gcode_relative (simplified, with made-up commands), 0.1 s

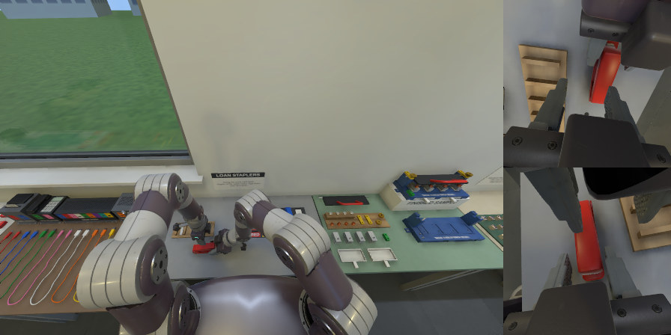R 335 179 46, 2 68 -73, 100 -1 2, 46. L 366 218 96, 1 2 -100, -100 4 -1, 52. Base. Camera 21 0 895, 71 -2 -70, -3 -100 0

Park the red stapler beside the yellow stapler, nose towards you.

T1 G91 G1 X0.5 Y0.7 Z0.3 A-0.1 B-0.1 C0.0 S46.1
T2 G91 G1 X27.3 Y13.4 Z0.5 A2.2 B-0.3 C-2.9 S51.5
